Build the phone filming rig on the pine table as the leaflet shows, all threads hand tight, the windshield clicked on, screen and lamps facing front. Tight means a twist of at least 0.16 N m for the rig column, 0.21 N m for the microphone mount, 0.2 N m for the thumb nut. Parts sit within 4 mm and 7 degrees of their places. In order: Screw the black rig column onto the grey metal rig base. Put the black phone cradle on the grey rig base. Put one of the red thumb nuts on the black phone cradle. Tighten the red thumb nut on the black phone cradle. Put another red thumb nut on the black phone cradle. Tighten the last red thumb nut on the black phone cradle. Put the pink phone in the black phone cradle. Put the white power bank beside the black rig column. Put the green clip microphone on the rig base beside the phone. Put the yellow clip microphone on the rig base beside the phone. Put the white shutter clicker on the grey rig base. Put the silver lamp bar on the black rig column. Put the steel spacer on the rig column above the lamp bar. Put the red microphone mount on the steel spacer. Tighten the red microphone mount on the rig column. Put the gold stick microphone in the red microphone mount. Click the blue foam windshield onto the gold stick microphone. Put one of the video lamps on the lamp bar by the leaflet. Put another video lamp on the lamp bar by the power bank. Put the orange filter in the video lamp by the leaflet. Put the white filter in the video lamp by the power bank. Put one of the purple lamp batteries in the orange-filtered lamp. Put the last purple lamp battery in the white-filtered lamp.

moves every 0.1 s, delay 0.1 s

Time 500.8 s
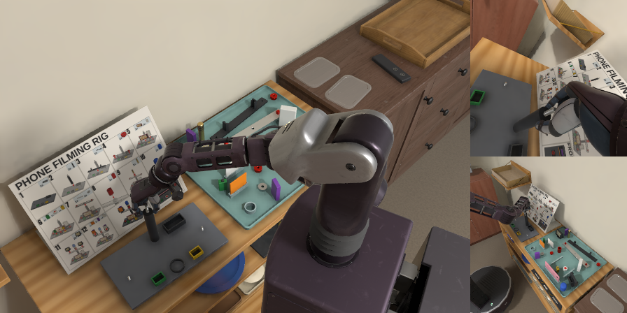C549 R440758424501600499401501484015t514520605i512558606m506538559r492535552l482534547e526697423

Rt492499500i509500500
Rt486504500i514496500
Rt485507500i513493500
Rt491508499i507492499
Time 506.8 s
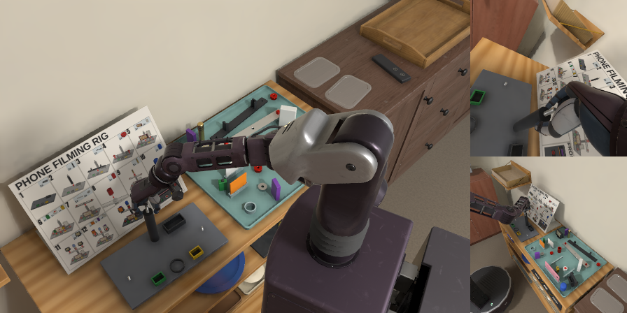C549 R440758424502600499401501484018t514518605i513560606m506538559r492535552l482534547e526697423

Rt485506500i515493500
Rt490508499i508492499
Rt499510499i500490498
Rt508513499i494488497
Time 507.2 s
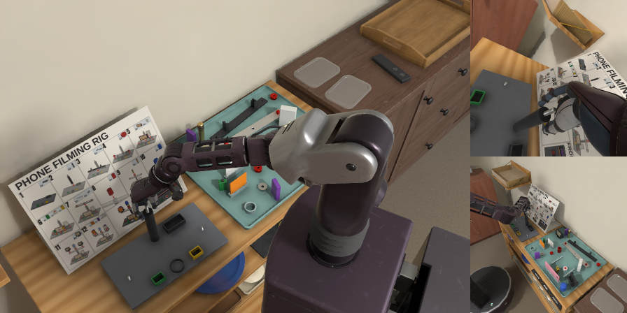C549 R440758424502600499401501484009t498524605i528553606m506538559r492535552l482534547e526697423

Rt510513499i492487497
Rt511508500i493490497
hold
Rt512508499i494490496
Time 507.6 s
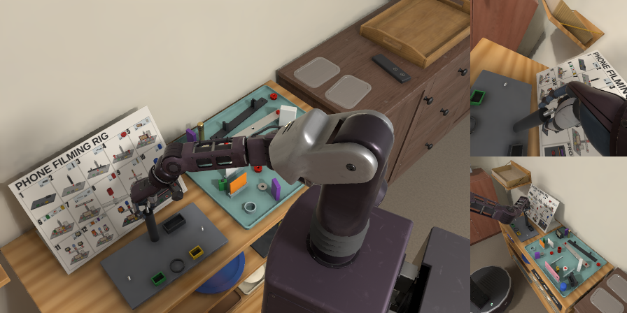C549 R440758424501600499401501484004t501528605i526551606m506538559r492535552l482534547e526697423

Rt512509497i493489495
Rt512509496i492489495
Rt512511496
Rt512512496i494487495
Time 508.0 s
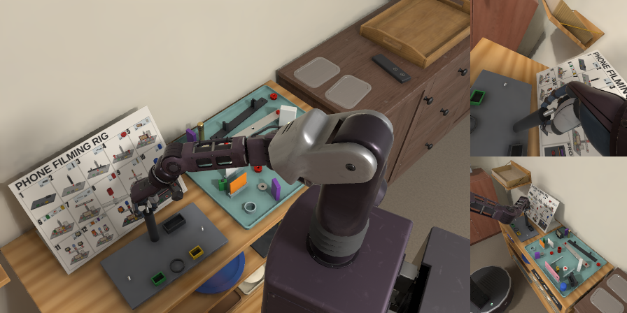C549 R440758424502600499401501484010t507524605i520555606m506538559r492535552l482534547e526697423

Ri495487496
Ri497486496
Rt503499500i497501500
Rt501496500i499504500
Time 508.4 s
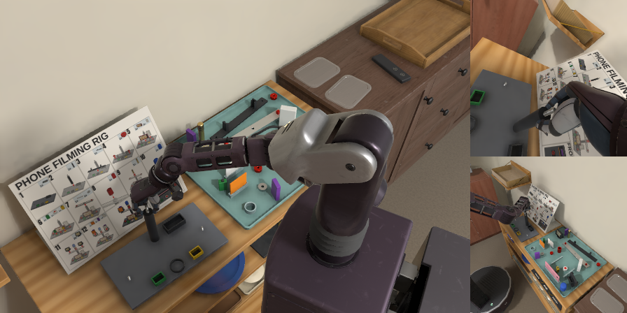C549 R440758424501600499401501484013t514522605i513556606m506538559r492535552l482534547e526697423

Rt500496500i500504500
Rt495497500i505502500
R500500498t489501500i511499500
Rt485505500i515495500
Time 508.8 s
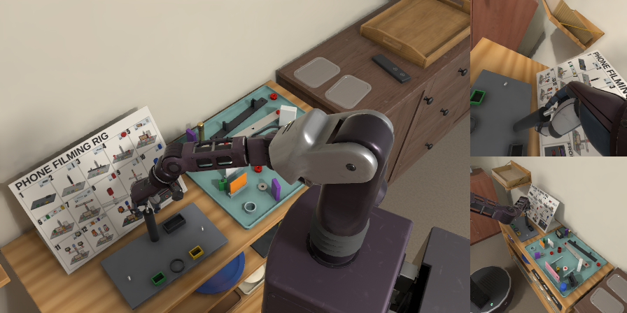C549 R440758424502600499401501484019t512518605i515560606m506538559r492535552l482534547e526697423

Rt487507500i512493500
Rt495509499i504491499
Rt505512499i497488498
Rt510514498i492486496
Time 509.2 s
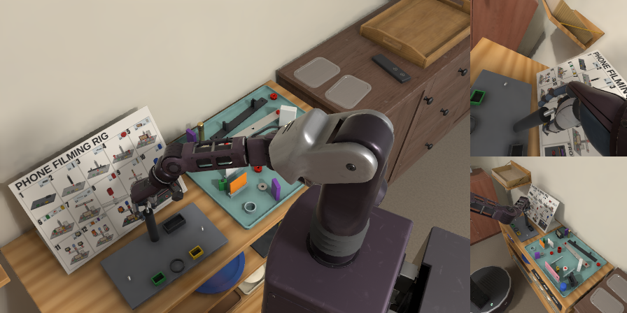C549 R440758424502600499401501484006t499526605i528552606m506538558r492535552l482534547e526697423

Rt512508500i493489497
hold
Rt512508499i493490496
Rt512508498i492490496
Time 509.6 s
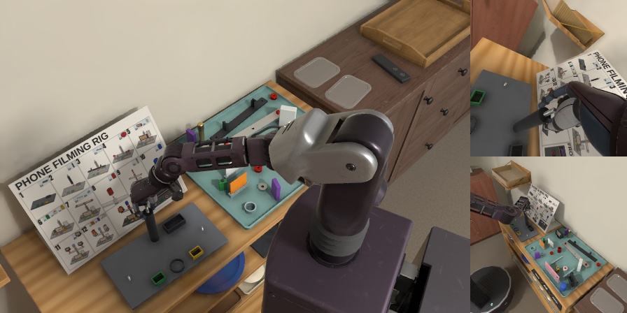C549 R440758424501600499401501484005t502527605i526551606m506538558r492535552l482534547e526697423

Rt513509497i492490495
Ri493489495
Rt512512496i494488495
R501499499t511513496i494487496
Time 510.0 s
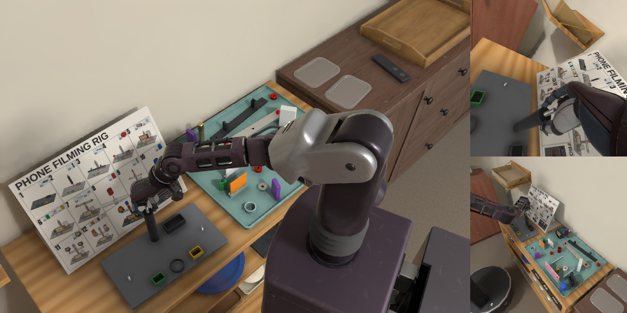C549 R440758424501600499401501484011t507523605i520555606m506538558r492535552l482534547e526697423

Rt510514496
Rt504500500i496500500
Rt502497500i499502500
Rt501495500i499504500
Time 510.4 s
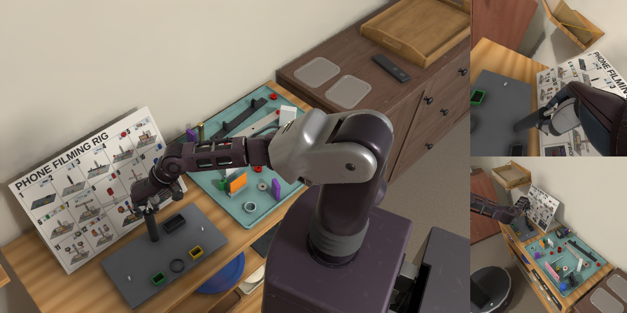C549 R440758424501600499401501484014t514521605i512557606m506538558r492535552l482534547e526697423

Rt498497499i503503499
Rt491499500i509500500
Rt486504500i514496500
Rt485507500i513493500
